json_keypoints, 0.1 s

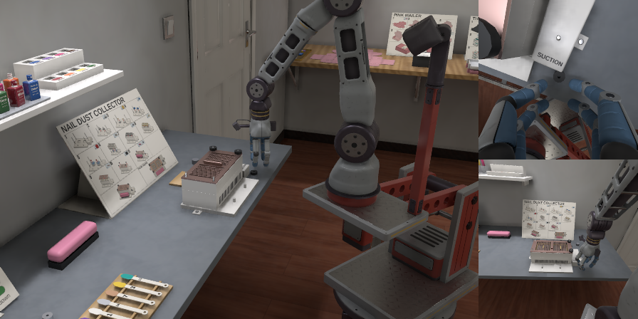R 490 -264 836, 0 1 -100, -52 -85 -1, 32, tips 19 -24 147, 18 25 146, -18 23 146, -18 -24 146. Base. Camera 1489 954 1530, -55 -73 -40, -80 60 0
{"arm": {"points": [489.5, -265.1, 956.3, 503.5, -241.8, 836.5, 476.1, -286.4, 836.1], "thumb": [18.6, -23.7, 146.7], "index": [18.4, 24.7, 146.1], "middle": [-18.4, 23.3, 146.5], "ring": [-18.4, -23.8, 146.4]}, "base": [0.0, 0.0, 0.000]}

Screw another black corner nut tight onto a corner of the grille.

{"arm": {"points": [489.5, -264.3, 946.3, 503.2, -242.0, 826.4, 475.9, -286.3, 826.3], "thumb": [18.4, -24.0, 146.3], "index": [18.4, 25.2, 146.1], "middle": [-18.4, 23.1, 146.3], "ring": [-18.4, -23.9, 146.4]}, "base": [0.0, -0.1, 0.000]}
